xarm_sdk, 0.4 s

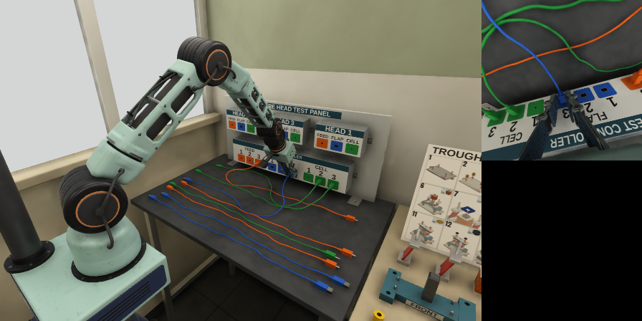R 733 -58 77, 57 1 -82, 0 100 1, 20. Base. Camera -134 -508 570, 71 57 -41, 62 -79 -3
arm.set_servo_cartesian([732.6, -58.2, 77.0, 179.5, 34.9, 179.7])
arm.set_gripper_position(121)
base.move(0.0, 0.0, 0.0)

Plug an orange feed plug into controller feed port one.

arm.set_servo_cartesian([719.3, -55.8, 88.2, 179.5, 35.0, 181.7])
arm.set_gripper_position(173)
